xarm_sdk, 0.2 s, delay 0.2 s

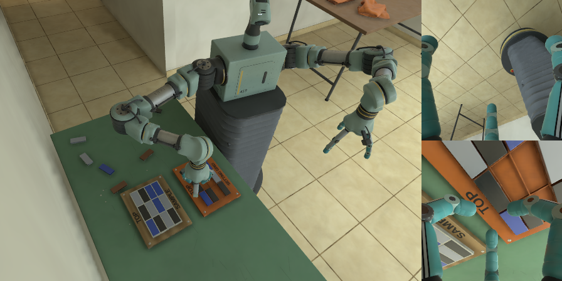R 374 -369 846, 0 0 -100, 82 57 0, 45, tips 0 -31 132, 26 15 133, -27 15 133. L 533 129 1077, 0 0 -100, 0 -100 0, 142, tips 0 82 147, 71 -41 147, -71 -41 147. Base. Camera 910 -632 1830, -56 32 -76, 41 91 8
right.set_servo_cartesian([373.7, -369.4, 845.6, 179.9, -0.2, 125.0])
right.set_gripper_position(268)
right.move_thumb(0.0, -30.5, 132.2)
right.move_index(26.1, 15.1, 132.6)
right.move_middle(-26.5, 15.3, 132.8)
left.set_servo_cartesian([532.8, 128.9, 1077.4, 180.0, 0.1, 0.0])
left.set_gripper_position(850)
left.move_thumb(0.0, 82.0, 146.6)
left.move_index(71.1, -41.0, 146.5)
left.move_middle(-71.1, -41.1, 146.5)
base.move(0.0, 0.0, 0.0)

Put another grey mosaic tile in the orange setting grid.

right.set_servo_cartesian([293.2, -441.5, 845.6, 180.2, -0.4, 117.0])
right.set_gripper_position(272)
right.move_thumb(0.0, -31.2, 132.3)
right.move_index(26.1, 14.6, 132.4)
right.move_middle(-26.7, 15.4, 132.9)
base.move(0.0, 0.2, 0.0)
